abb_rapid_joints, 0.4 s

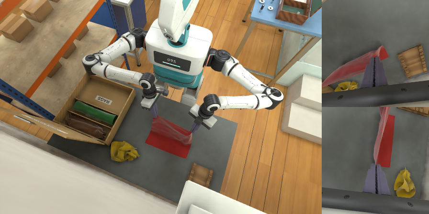R joints 101 25 -86 117 -92 83 6, 402 -4 984, 24 20 -95, 97 -8 23, 2. L joints 97 63 -81 127 -88 88 -138, 410 224 984, 24 -11 -97, 36 93 -2, 2. Torso joints 329. Base. Camera 752 183 1983, -37 -16 -91, -35 94 -2
T_ROB_R: MoveAbsJ [100.6,25.0,-85.8,116.8,-91.8,82.5,6.4], vmax, fine, tool0;
T_ROB_R: g_MoveTo 1.9;
T_ROB_L: MoveAbsJ [97.4,63.4,-81.5,126.5,-87.7,88.4,-137.6], vmax, fine, tool0;
T_ROB_L: g_MoveTo 1.9;
Set_torso [329.3];
Set_base [0.0,0.0,0.0];

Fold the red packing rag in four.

T_ROB_R: MoveAbsJ [98.2,25.0,-87.3,122.0,-93.8,81.4,11.3], vmax, fine, tool0;
T_ROB_R: g_MoveTo 0.0;
T_ROB_L: MoveAbsJ [94.6,66.6,-82.6,132.5,-89.1,86.9,-135.1], vmax, fine, tool0;
T_ROB_L: g_MoveTo 0.5;
Set_base [0.0,-0.1,0.0];
